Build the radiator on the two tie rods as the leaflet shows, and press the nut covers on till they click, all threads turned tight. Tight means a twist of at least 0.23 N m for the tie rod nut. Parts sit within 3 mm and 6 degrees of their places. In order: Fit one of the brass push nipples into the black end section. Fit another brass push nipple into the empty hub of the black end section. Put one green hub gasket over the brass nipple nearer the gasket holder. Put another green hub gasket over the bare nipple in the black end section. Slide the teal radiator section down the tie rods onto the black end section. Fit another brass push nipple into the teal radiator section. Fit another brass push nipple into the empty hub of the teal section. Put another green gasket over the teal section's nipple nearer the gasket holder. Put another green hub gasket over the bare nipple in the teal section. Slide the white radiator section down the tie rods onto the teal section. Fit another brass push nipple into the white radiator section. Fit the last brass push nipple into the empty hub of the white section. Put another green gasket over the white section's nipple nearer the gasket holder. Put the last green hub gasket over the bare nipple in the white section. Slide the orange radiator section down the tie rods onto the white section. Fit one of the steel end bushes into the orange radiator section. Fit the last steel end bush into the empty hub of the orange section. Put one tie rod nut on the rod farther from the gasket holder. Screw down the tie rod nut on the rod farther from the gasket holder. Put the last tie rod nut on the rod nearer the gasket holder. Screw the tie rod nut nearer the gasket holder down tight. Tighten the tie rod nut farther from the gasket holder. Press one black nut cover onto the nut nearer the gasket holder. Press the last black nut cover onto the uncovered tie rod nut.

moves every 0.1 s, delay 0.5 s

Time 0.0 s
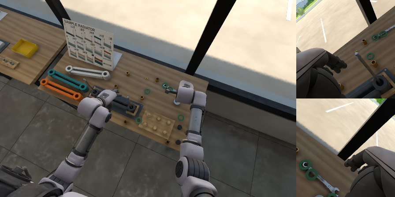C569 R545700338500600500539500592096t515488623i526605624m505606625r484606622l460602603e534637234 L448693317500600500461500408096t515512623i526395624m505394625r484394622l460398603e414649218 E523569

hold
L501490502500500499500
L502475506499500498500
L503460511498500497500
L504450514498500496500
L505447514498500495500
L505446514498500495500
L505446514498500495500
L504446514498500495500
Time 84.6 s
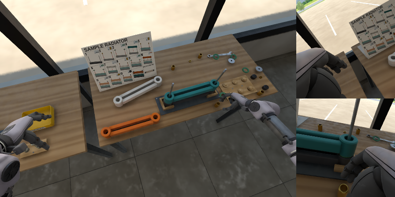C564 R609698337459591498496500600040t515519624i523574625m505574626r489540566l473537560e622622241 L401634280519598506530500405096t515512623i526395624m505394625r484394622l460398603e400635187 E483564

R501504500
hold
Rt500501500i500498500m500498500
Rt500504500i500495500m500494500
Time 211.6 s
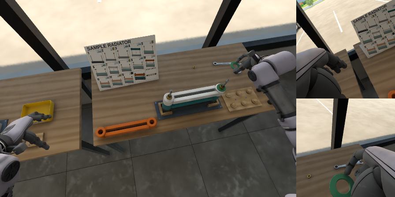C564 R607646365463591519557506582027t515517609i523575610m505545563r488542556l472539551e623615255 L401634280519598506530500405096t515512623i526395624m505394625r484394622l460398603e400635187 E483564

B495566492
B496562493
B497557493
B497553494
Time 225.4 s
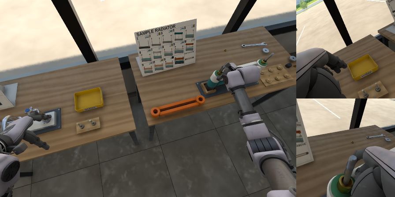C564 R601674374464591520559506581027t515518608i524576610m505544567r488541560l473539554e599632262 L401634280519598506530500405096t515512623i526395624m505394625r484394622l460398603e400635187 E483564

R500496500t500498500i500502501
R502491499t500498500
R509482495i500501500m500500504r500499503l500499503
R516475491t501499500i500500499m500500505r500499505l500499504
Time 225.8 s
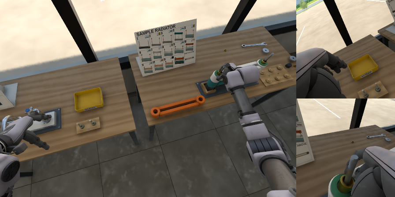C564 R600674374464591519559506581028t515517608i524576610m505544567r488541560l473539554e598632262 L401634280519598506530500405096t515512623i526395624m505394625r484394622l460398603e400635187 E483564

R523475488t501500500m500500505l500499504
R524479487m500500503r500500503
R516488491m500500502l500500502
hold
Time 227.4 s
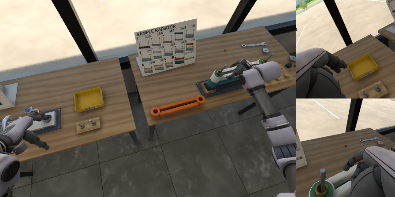C564 R610662369464591519559506581072t515497623i525600625m505568618r489540566l473537560e614624256 L401634280519598506530500405096t515512623i526395624m505394625r484394622l460398603e400635187 E483564

R503500499500496498500t500508501i499490501m500492499
R507500499500491496500t500511501i499488501m500489500
R512500499500486494500t500511500i499489500m500489500
R513499498500484493500t500505500i499495500m500495500
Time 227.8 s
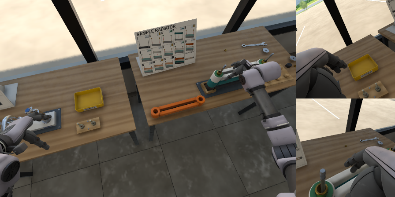C564 R610662369464591520559506581096t515489623i526605624m505604626r489540566l473537560e614624256 L401634280519598506530500405096t515512623i526395624m505394625r484394622l460398603e400635187 E483564

R513499498500483492500t500505500i500496500m500495500
R513500497500483493500t500505500m500498500
R513499498501483493500t500509500i500496500m500497500r500500498l500500498
R514499498501484493500t500501500i500499500m500499500r500500501l500501500
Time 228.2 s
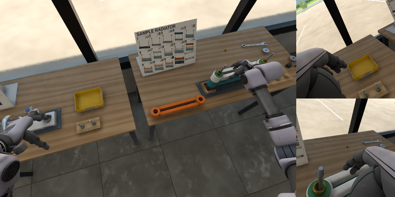C564 R613662368466593515550503587078t515500624i525592625m505594625r489540566l473537560e616622256 L401634280519598506530500405096t515512623i526395624m505394625r484394622l460398603e400635187 E483564

R513500498500484493500i500501500r500500501l500500501
R513500498500483492500l500500501
R513500497500483492500
R513500497500483493500
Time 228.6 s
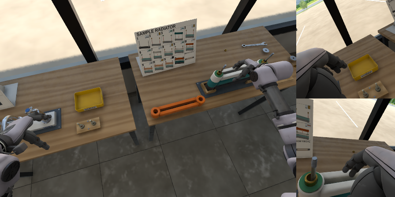C564 R618662367473596509530500595068t515506624i524588625m505590625r489540566l473537559e619618257 L401634280519598506530500405096t515512623i526395624m505394625r484394622l460398603e400635187 E483564

R512500497500483493500
R513500497500483493500
R513500497500483492500
R513500497500483492500
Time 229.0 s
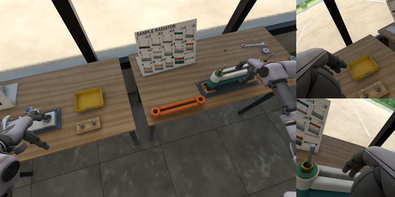C564 R623662366482598504506497600067t515506624i524588625m505589625r489540566l473538560e621614258 L401634280519598506530500405096t515512623i526395624m505394625r484394622l460398603e400635187 E483564

R511500498500485494500
R509500498500488495500
R505500499500493497500
hold
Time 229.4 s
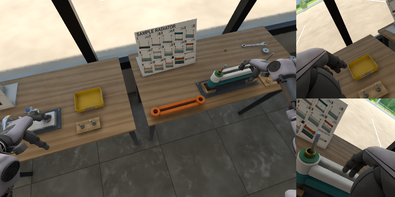C564 R629662364491600501481497598068t515506624i524588625m505589625r489540566l473538560e622611261 L401634280519598506530500405096t515512623i526395624m505394625r484394622l460398603e400635187 E483564

hold
hold
B508501497
B522502492
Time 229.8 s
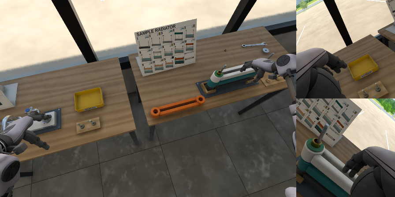C564 R634662364500600500462499593068t515506624i524588625m505589625r489540566l473538560e621609264 L401634280519598506530500405096t515512623i526395624m505394625r484394622l460398603e400635187 E483564

B538503486
B550504482
B557505479
B558505479
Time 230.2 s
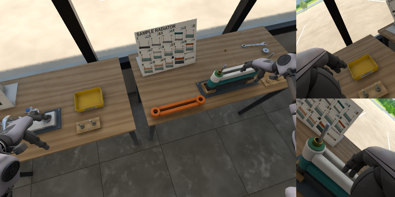C564 R634662363500600500461500592068t515506624i524588625m505589625r489540566l473538560e621609265 L401634279519598506530500405096t515512623i526395624m505394625r484394622l460398603e400635188 E483564

B552504481
B540503485
B524502491
hold
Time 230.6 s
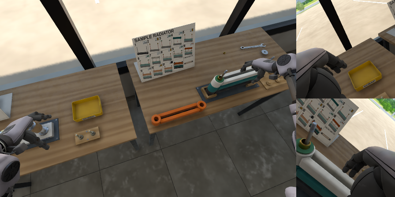C564 R634662364500600500461500592068t515506624i524588625m505589625r489540566l473538560e621609263 L401634280519598506530500405096t515512623i526395624m505394625r484394622l460398603e401635184 E483564

hold
hold
hold
hold
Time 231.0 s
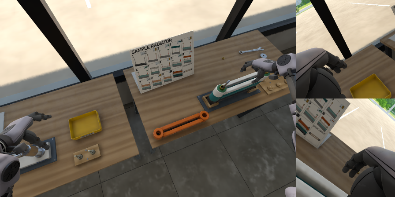C564 R634662364500600500461499592068t515506624i524588625m505589625r489540566l473538560e621609264 L401634280519598506530500405096t515512623i526395624m505394625r484394622l460398603e401635185 E483564

hold
R500511499
R499521499
R498527498
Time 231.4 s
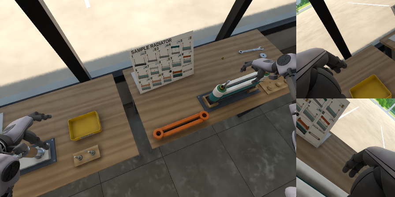C564 R634662363500600500461500592068t515506624i524588625m505589625r489540566l473538560e621609265 L401634280519598506530500405096t515512623i526395624m505394625r484394622l460398603e400635187 E483564

R499527499
R500525500
R500521500
R500519500
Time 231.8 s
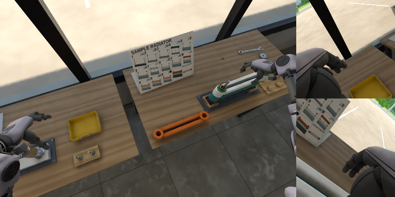C564 R634665363500600500461500592068t515506624i524588625m505589625r489540566l473538560e620610265 L401634280519598506530500405096t515512623i526395624m505394625r484394622l460398603e400635187 E483564

R500517500
R500510500
hold
hold
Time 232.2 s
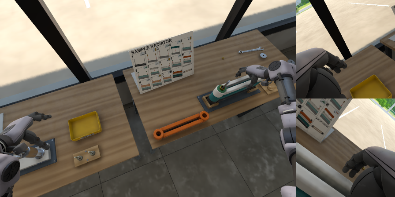C564 R634675363500600500461500592068t515506624i524588625m505589625r489540566l473538560e616613267 L401634280519598506530500405096t515512623i526395624m505394625r484394622l460398603e400635187 E483564

Rt500502500i500498500m500498500
Rt500505500i499495500m500495500
Rt500505500m500495500
Rt500505500i500495500m500495500
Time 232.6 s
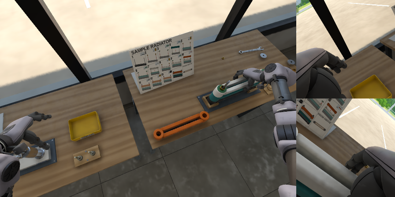C564 R634681363500600500461500592068t515506624i524588625m505589625r489540566l473538560e612615270 L401634280519598506530500405096t515512623i526395624m505394625r484394622l460398603e400635187 E483564

Rt500504500i500495500m500495500
Rt500504500i500495500m500495500
Rt500499500i500495500m500495500
Rt500505500i500498500m500498500
Rt501518498i499493499m500493498r500500498l500500498
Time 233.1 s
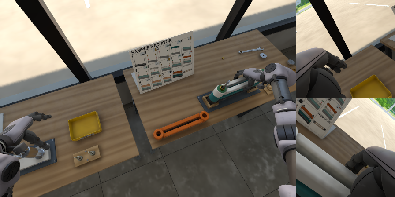C564 R634681363500600500461500592060t515510624i524584625m505584625r489540566l473538560e612615270 L401634280519598506530500405096t515512623i526395624m505394625r484394622l460398603e400635187 E483564

Rt502530494i499487498m500488496r500500497
Rt502532493i499485498m500486496r500500497l500500497
Rt502533492i499483497m500483496r500500497
R501499501r500500497l500500498
Rr500500497l500500498
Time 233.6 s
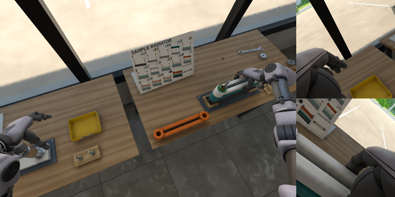C564 R634681363500600500461500592054t515511624i523579625m505579626r489540566l473538560e612615270 L401634280519598506530500405096t515512623i526395624m505394625r484394622l460398603e400635187 E483564

R502499501r500500497l500500498
hold
Rt503532492r500501498l500501498
hold
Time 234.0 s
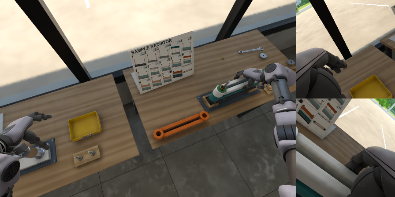C564 R634681363500600500461500592050t515514624i523579625m505579625r489540562l473538556e612615270 L401634280519598506530500405096t515512623i526395624m505394625r484394622l460398603e400635187 E483564

hold
Rr500501498l500501498
R500499500
hold
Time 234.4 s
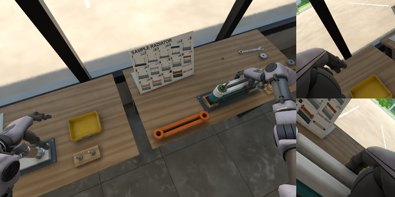C564 R634681363500600500461500592050t515514624i523579625m505579625r489540558l473538554e612615271 L401634280519598506530500405096t515512623i526395624m505394625r484394622l460398603e400635187 E483564

R501498500
hold
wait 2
Rt501517498i499491499m500491498r500501500
Rt500501500i500499500m500499500r500500501
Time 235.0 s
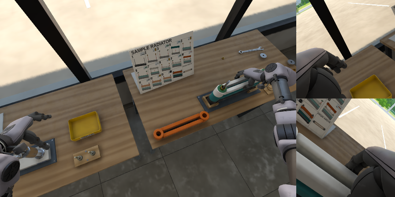C564 R634681363500600500461500592050t515514624i523579625m505579625r488542556l472539551e612615270 L401634280519598506530500405096t515512623i526395624m505394625r484394622l460398603e400635187 E483564

Rt500499500i500501500m500501500r500499500
hold
R500499500t500500499i500501500m500501500r500500499
Ri500501500m500501500
Rt500496500i500505500m500505500r500500501
Rt500493500i501507500m500506500r500499505l500499504
Rt500495500i500505500r500498506
Rt500499500i500501500m500501499r500499506l500499505
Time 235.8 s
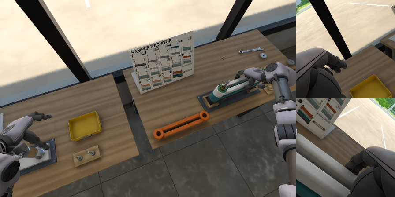C564 R634681363500600500461500592054t515512625i524581625m505581626r488541556l472539551e612614270 L401634280519598506530500405096t515512623i526395624m505394625r484394622l460398603e400635187 E483564

Ri500499500r500500505l500499505
Rr500500504
R500494500
R500484500l500500501
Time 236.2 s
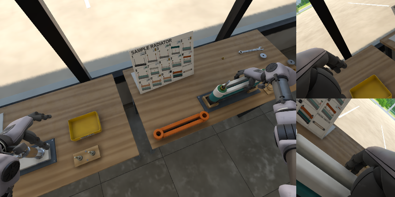C564 R634680363500600500461500592066t515506624i524587625m505587626r489540560l473539554e612614270 L401634280519598506530500405096t515512623i526395624m505394625r484394622l460398603e400635187 E483564

R500473500t500498500i500502500m500502500
R497465499
R488462498t500499500i500501500
R474462497
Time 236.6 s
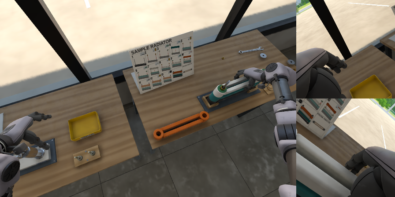C564 R634680363500600500461500592065t515507624i524587625m505586625r489540565l473538559e613614270 L401634280519598506530500405096t515512623i526395624m505394625r484394622l460398603e400635187 E483564

R463464495
R458464495
R456468492
R454473488
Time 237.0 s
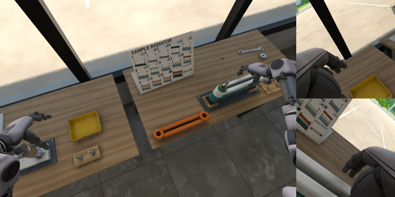C564 R633668363500600500462500592068t515505624i524588625m505588625r489540566l473538559e618612266 L401634280519598506530500405096t515512623i526395624m505394625r484394622l460398603e400635187 E483564

R452483481
R453497474
R456511468
R461521465
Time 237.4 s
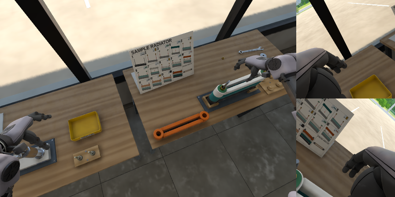C564 R618653361500600500462500592068t515505624i524588625m505588625r489540566l473538559e626608258 L401634280519598506530500405096t515512623i526395624m505394625r484394622l460398603e400635187 E483564

R465527465
R467528465
R466528465
R466528464
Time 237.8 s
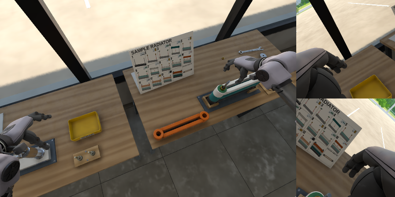C564 R599648352501600500462500592068t515505624i524588625m505588625r489540566l473538559e631604252 L401634280519598506530500405096t515512623i526395624m505394625r484394622l460398603e400635187 E483564

R466528465
R467528465
R466528465
R466528464
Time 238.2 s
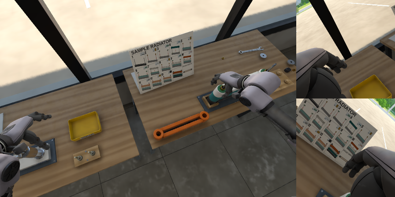C564 R582660336500600500462500592068t515505624i524588625m505588625r489540566l473538559e630613240 L401634280519598506530500405096t515512623i526395624m505394625r484394622l460398603e400635187 E483564

R466528464
R466529464
R465529465
R465528465
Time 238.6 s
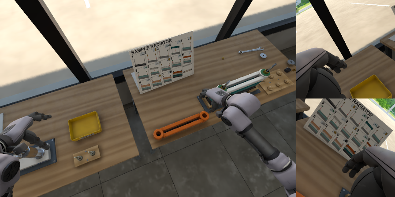C564 R570671323500600501462499592068t515505624i524588625m505588625r489540566l473538559e619629229 L401634280519598506530500405096t515512623i526395624m505394625r484394622l460398603e400635187 E483564

R469525467
R474522472
R482516481
R491507492
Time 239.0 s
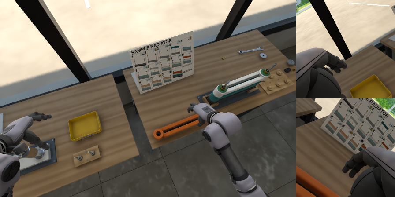C564 R556682308500600500462500592068t515505624i524588625m505588625r489540566l473538559e593645211 L401634280519598506530500405096t515512623i526395624m505394625r484394622l460398603e400635187 E483564

hold
hold
hold
hold
